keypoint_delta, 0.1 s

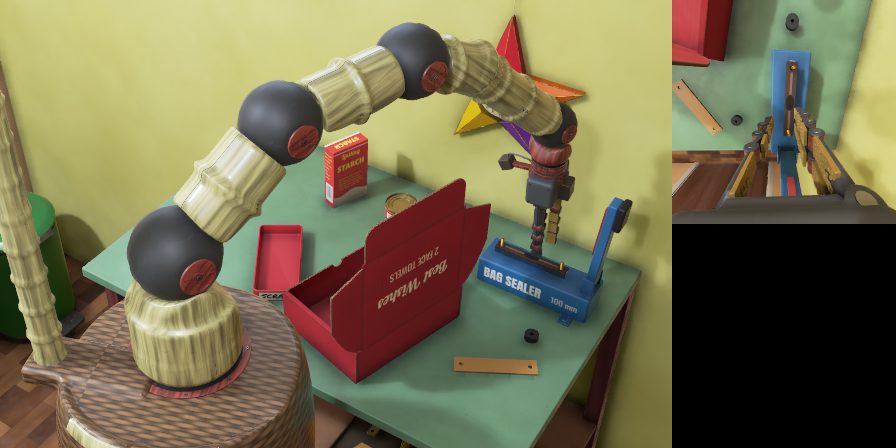R 386 1281 1471, 6 100 4, 48 -6 88, 34. Base. Camera 1425, 0 64 77, 100 1 0

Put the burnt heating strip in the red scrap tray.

R499533525483497494490503490 B500500500
